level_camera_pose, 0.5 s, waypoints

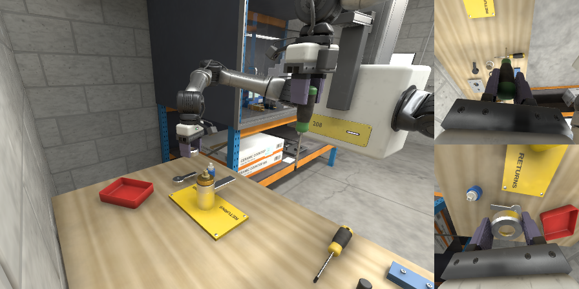R -89 286 681, 0 100 0, -48 0 -88, 55. L 194 61 454, 2 100 -1, 90 -1 44, 28. Base. Camera 426, 1 36 93, 100 -2 0
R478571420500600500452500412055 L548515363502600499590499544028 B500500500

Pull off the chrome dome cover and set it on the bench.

R467593444500600500452500412045 L548515363502600499590499544000
